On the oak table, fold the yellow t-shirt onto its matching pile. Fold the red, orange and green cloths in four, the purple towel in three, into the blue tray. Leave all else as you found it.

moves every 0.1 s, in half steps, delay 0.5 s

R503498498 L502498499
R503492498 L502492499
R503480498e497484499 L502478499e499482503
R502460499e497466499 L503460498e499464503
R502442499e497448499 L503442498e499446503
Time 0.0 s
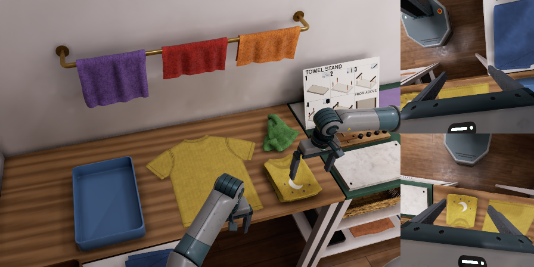C547 R597772454500600500403500475128e681716461 L518782398500600500403500474128e482728322

R503430498e496440498 L503432498e500438504
R503436498e497444499 L503436498e499442503
R502438499e497444499 L503438498e499442503
R502446499e496448500 L503446498e499442503
R502460499e497458502 L502458499e500450500
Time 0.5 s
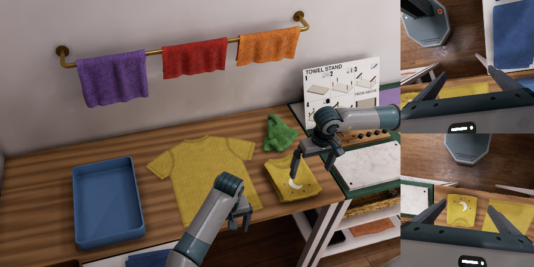C547 R597770454500600500403500475128e681714461 L517779398500600500403500474128e482726322

hold
hold
hold
hold
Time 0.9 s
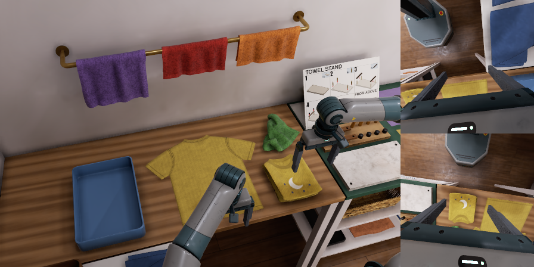C547 R597761454500600500403500475128e681704461 L518770398500600500403500474128e482717322

hold
R503496498 L503496498
hold
B502501501
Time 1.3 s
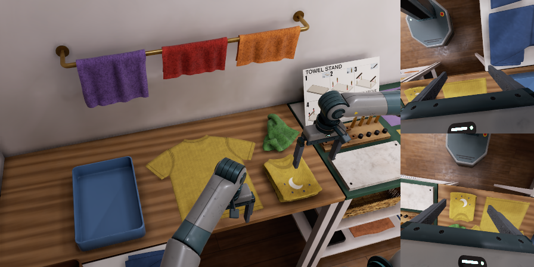C547 R597755454500600500403500475128e681699461 L518764398500600500403500474128e482711322

B507506503
B515513506
B524520509
B532526512
B539531515
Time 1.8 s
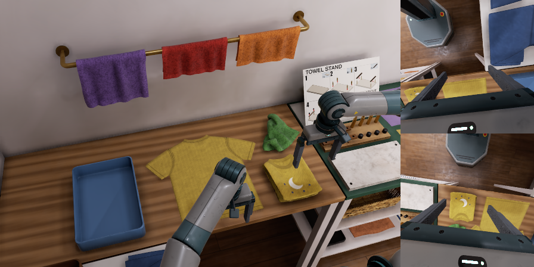C547 R597755454500600500403500475128e681699461 L518764398500600500403500474128e482710322

B544535517
B548539519
B550541520
B550542520
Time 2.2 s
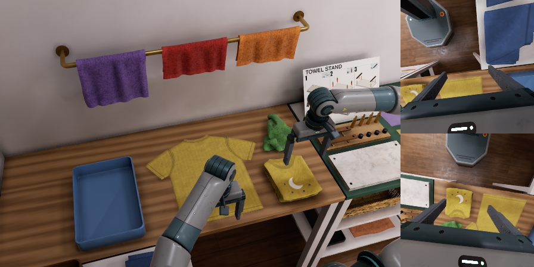C547 R586755458500600500404500473128e672699466 L508764400500600500404500472128e476710323

B549541520
B548539519
B545536517
B539532515
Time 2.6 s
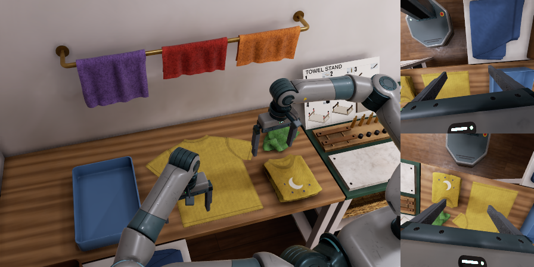C547 R558755470500600500405500467128e645699481 L483764408500600500406500467128e457710329

B533527513
B526521510
B518514507
B508507504
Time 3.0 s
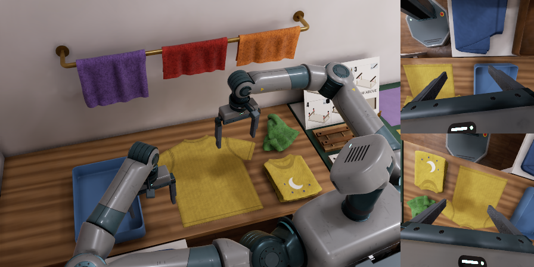C547 R527755480501600500408500462128e613699496 L456764413500600500408500461128e434710333

hold
hold
hold
hold
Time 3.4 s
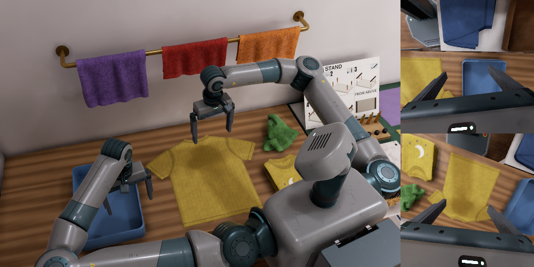C547 R507755486501600500409501459128e591699506 L438765417501600500409500458128e418710335

R496504498500500500460 L498502508500500500460
R494514480500502500460 L505510535500502500460
R490526459500504500460 L512518568500504500460
R485540443500504500460 L515526595
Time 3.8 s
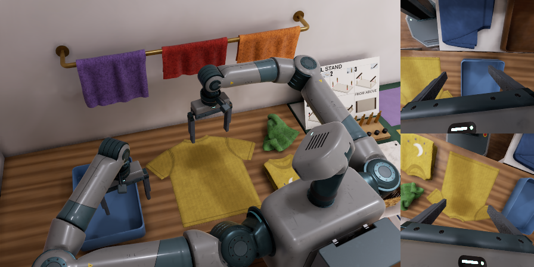C547 R506754485500600500409500458128e588699507 L438764416500600500409500458128e416710335

R479546437500504500465 L513532610501506502500
R477550434500504500500 L513534615e497462615
R477548434500506500500 L513534615503506501460e502466615
R479548433 L515534614503506501460e505472617
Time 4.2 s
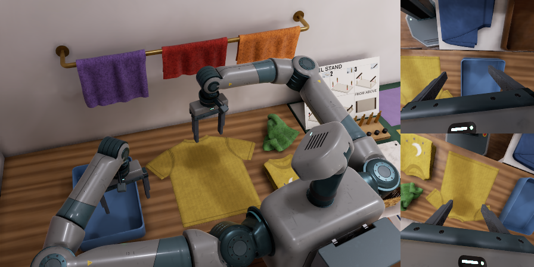C547 R505756484500600500409500459085e587699507 L437765419500600500409500458128e415710337

R479548433499506503500 L515534614503506501460e510480617
R479548433499506503500 L516534615503506501488
R477548434 L514534616503506501500
R479548433500506500500 L514532616503506501500
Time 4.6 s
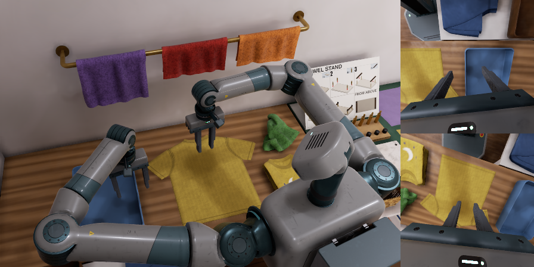C547 R501764475501600500408501461038e581702505 L439770436500600499408500461088e414703353

R477548434 L513534615503506501500
R477548434500506500500 L513534615503506501500e530506616
R479548433 L513534615503506501500
R479550433498506501500 L513534615
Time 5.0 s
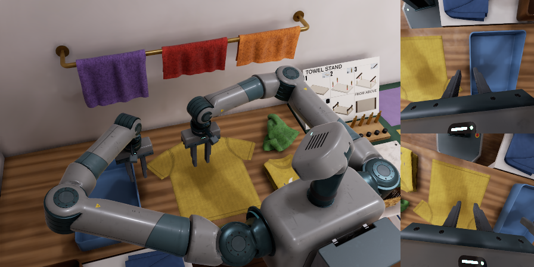C547 R497772464500600500407500464038e574706502 L441776454500600499407500464038e415699372

R478552436 L514538612503506501500
R481568441499506503500 L512556597501506502500
R482582445501506502500 L510578579501506502500
R485596450501506502500 L507592567503506501500e530556573
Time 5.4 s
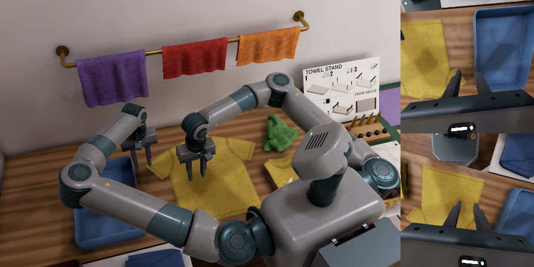C547 R493780454501600500406501467038e567710498 L443782473500600499406500467038e419699390

R486600452500506500500 L507600560503506501500e530558566
R487602454498506501500 L506602558503506501500
R488604458498506501500 L507604552503506501500
R492610469 L505610537
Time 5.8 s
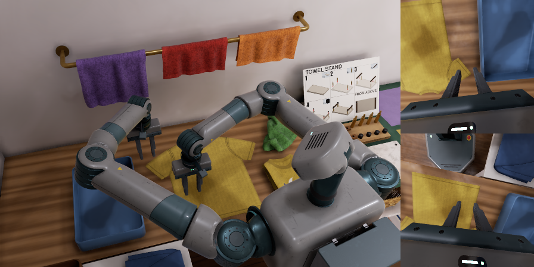C547 R490788445501600500405500469038e560715493 L444788488500600499405500469038e425702407

R498608482 L503608519
R500580493 L502580506e516552525
R501544497501500502500
hold
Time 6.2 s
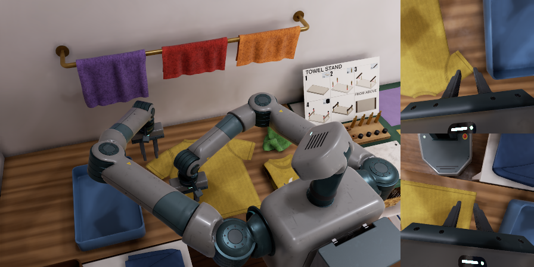C547 R487806437501600500404501473038e554725489 L445806500501600499404500473038e430711419

L503502498
hold
hold
hold
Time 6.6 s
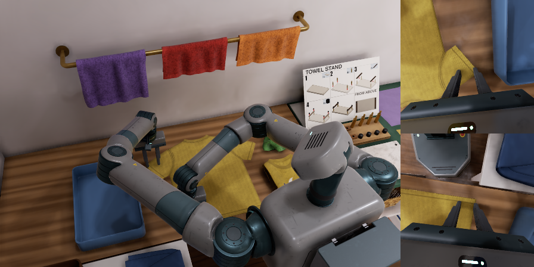C547 R486821434501600499403500474038e551736485 L445821503501600499403501474038e433722425

hold
R505496497 L503496498
L505494497
hold
R504496500
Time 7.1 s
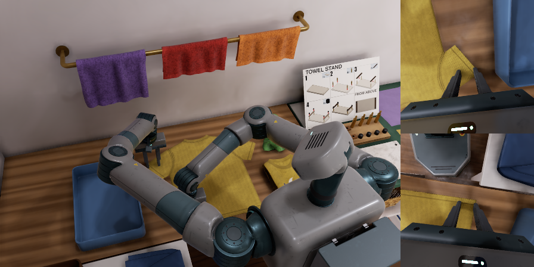C547 R486823434500600500403500474038e551737485 L445823503500600500403500474038e433723425

hold
hold
hold
R502502499 L503502501
R502506499 L503506501
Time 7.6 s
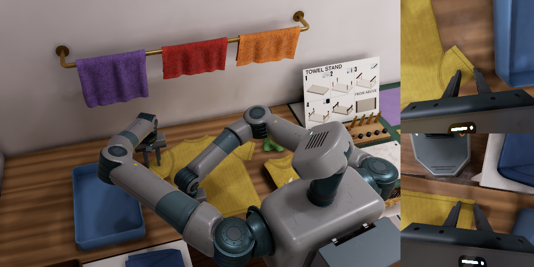C547 R486822434500600500403500474038e551737485 L446822503500600500403500474038e433722425

hold
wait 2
R503500498
hold
hold
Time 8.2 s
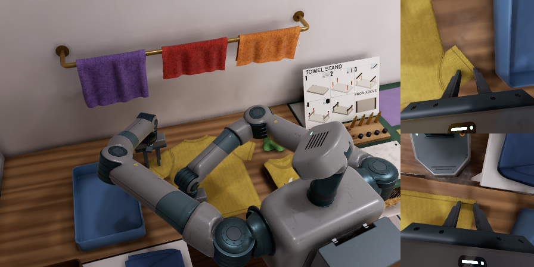C547 R486823434500600500403500474038e552737485 L446823503500600500403500474038e433723425

R502500499 L503500498
R502502499 L503502498
hold
L502502499
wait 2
R507500500500500500497 L506502498500500500497
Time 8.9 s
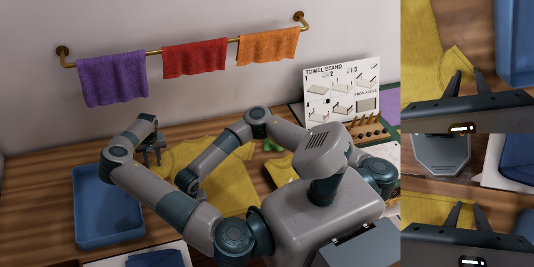C547 R486823434500600500403500474038e552737485 L446823503500600500403500474038e434723425

R511500502 L512502500500500500496
R515500502500500500497 L515502502
R517500504 L518502503500500500497
R519500504500500500497 L520502502
R518500505 L518502503500500500497
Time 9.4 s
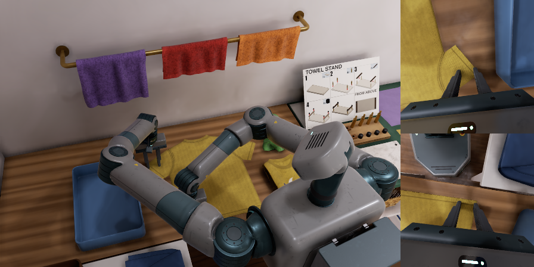C547 R486824434500600500403500474038e551738485 L446823503500600500403500474038e434723425

R514500503500500500497
L510502501500500500497
R506500501500500500497
L504502500500500500497
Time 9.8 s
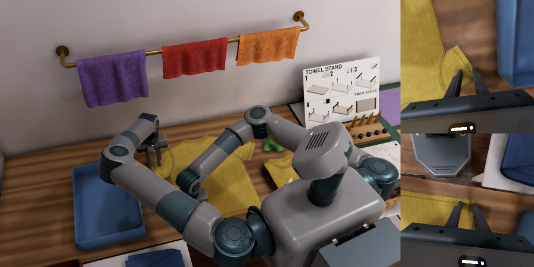C547 R488824434500600500403500474032e552737486 L447823504500600500403500474031e434723426

R503500501500502500497
L503502498500500500497
R503500501500500500497
L502502499500500500497
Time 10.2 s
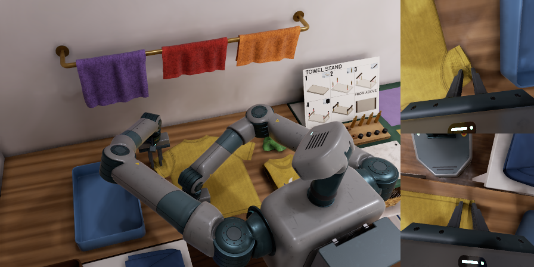C547 R490824435500600500403500474026e554737487 L449823504500600500403500474025e435723426

R500500500501500502497
L502502499500500500497
R500500500501500502497
R503500501500500500500 L502502499500500500497
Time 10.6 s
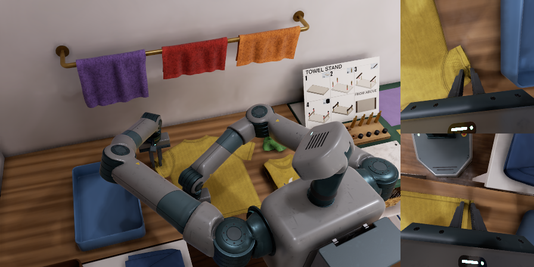C547 R490824435500600500403500474020e554737487 L449823504500600500403500474019e435723427

R503500501500500500497
L502502499500500500497
R503500501500500500497
L503502498500500500497
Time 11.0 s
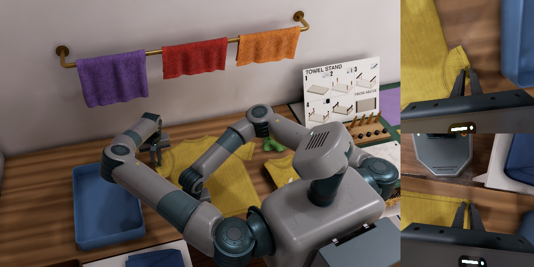C547 R490824435500600500403500474014e554737487 L449823504500600500403500474014e435723427

hold
hold
R503500501500500500497
R506500501 L504500500
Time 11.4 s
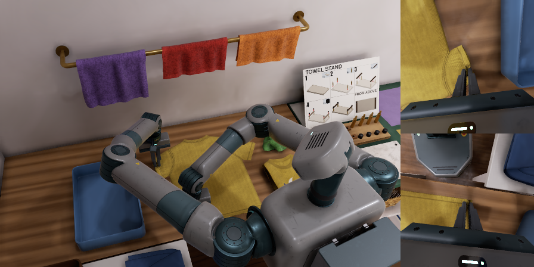C547 R490824435500600500403500474008e554737487 L449823504500600500403500474007e435723427

hold
R506498501501500502504
hold
hold
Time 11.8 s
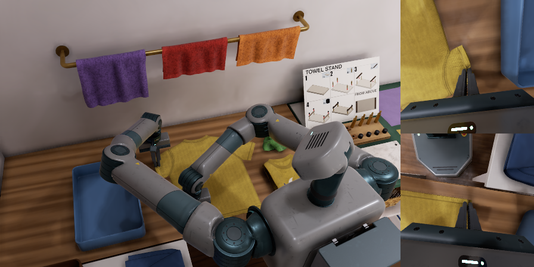C547 R490824435500600500403500474004e554737487 L449823504500600500403500474004e435723427

hold
hold
R502500499
hold
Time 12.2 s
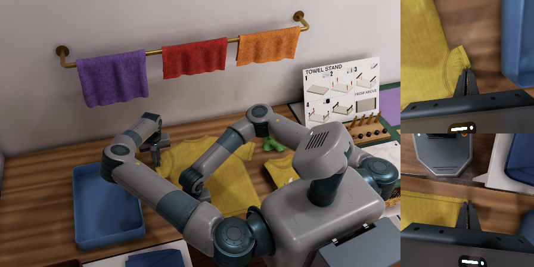C547 R490824435500600500403500474004e554737488 L449823504500600500403500474004e435723427

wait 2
R503492501498500504500 L506480498499502506500
R504486500496500509500 L510460501496502509500
R507480500496500512500 L517444504496500512500e518462522
R510478501497500514500 L522436505495500515500e523456526
R510478501497500514500 L529438505497500514500e524454523
R510480501497500514500 L532440506497500514500
R513482501496500512500 L538446507497500514500
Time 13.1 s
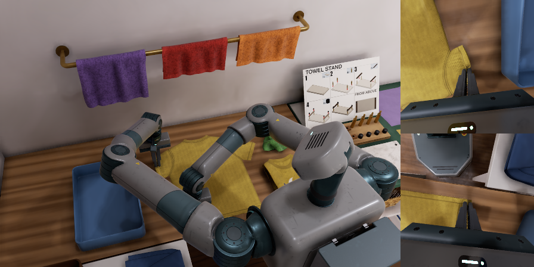C547 R490823435500600500403500474004e554737488 L450823504500600500403500474004e435723427

R514482503496500512500 L540448508496500512500
R515484502496500512500 L547452511496500512500
R517484501496500512500 L550456511496500512500
R518486503497500514500 L553460514496500512500
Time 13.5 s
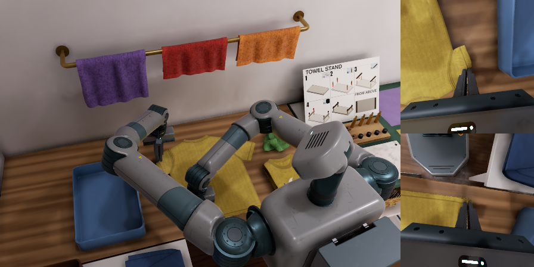C547 R491821435494600498404494474004e558736492 L452815505494600498404494474004e437716429

R518486503496500512500 L555464512496500512500
R518488503496500512500 L558470513496500512500
R518488503496500512500 L559472515497500514500e556478543
R521490503496500512500 L561478514497500514500
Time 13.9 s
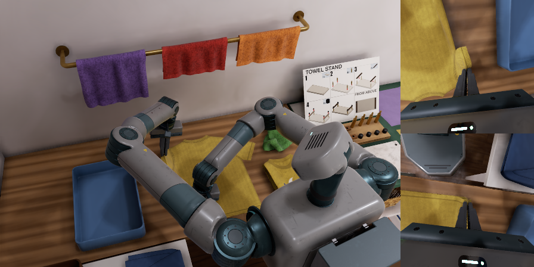C547 R493818436487599496404487474003e563736496 L457807506487599497404486475004e442710433

R521490503496500512500 L563482514498500511500
R521492503498500511500 L563488514498500511500
R521494503498500511500 L563490514498500511500
R521494503498500511500 L562494515498500511500
